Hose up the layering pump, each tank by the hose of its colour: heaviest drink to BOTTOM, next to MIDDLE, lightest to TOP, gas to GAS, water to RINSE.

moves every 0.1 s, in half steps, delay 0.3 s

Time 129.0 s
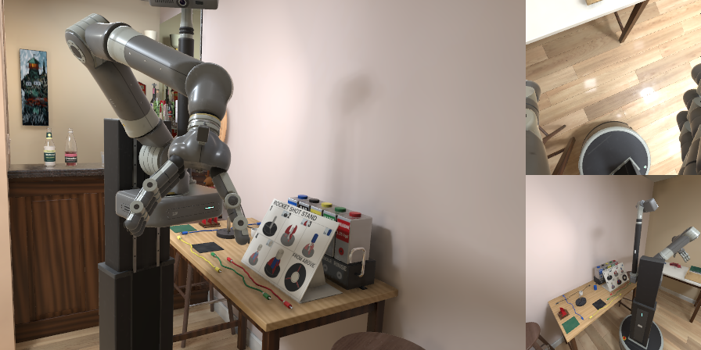C509 R470552418495588453401491492152t500408676i530590678m500590678r470590678e396464505

E642514
E655516
E658517
E653516
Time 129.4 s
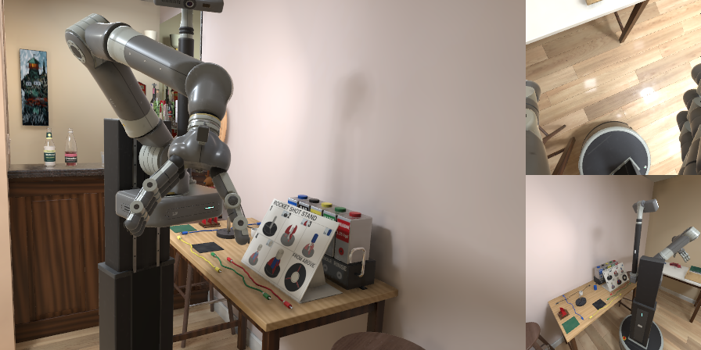C509 R470552418495588453401491492152t500408676i530590678m500590678r470590678e396464505

E639514
E617512
E589509
E556506
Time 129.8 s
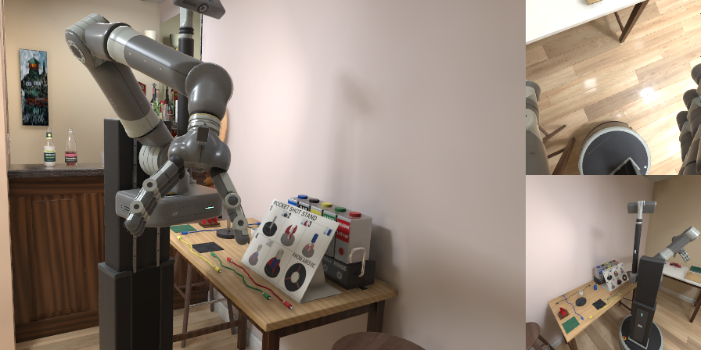C509 R470552418495588453401491492152t500408676i530590678m500590678r470590678e396464505

hold
hold
hold
hold
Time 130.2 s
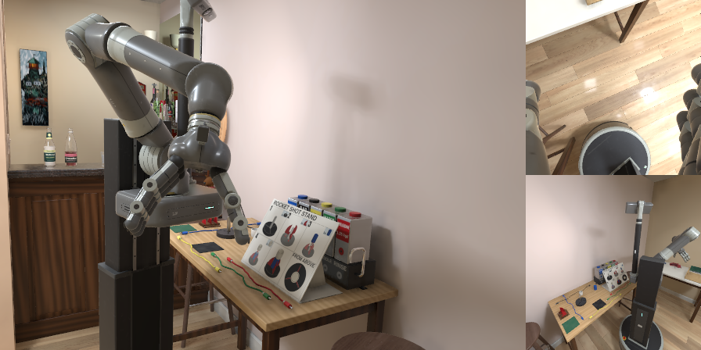C509 R470552418495588453401491492152t500408676i530590678m500590678r470590678e396464505

hold
hold
R511502523502498500500t500501500i500499500m500499500r500499500
R527504549t500510500i500490500m500490500r500490500
R542504576504496500500t500512500i500488500m500488500r500488500
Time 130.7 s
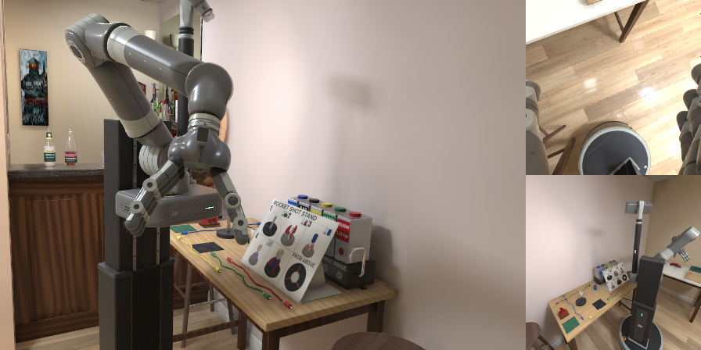C509 R470552418495588453401491492152t500408676i530590678m500590678r470590678e396464505

R552508597506494500500t500511500i500489500m500489500r500489500e518478527
R554510605506494500500t500508499i500490499m500490499r500490499e520478527
R552508605508494500500t500507499i500489499m500489499r500489499
R554508605508492500500t500507500i500489500m500489500r500489500
